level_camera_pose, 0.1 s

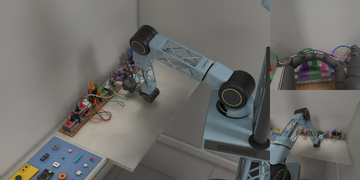R -150 1368 1930, -79 -9 60, 60 2 80, 0, tips 0 -13 158, 30 116 164, 0 7 161, -30 115 165. Base. Camera 2290, -1 61 79, 100 2 0
R462842732421491560560502580000t500500500i500500500m500500500r500500500 B500500500

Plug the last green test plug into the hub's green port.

R462843733421491560560502580000t500503499i500499500m500494497
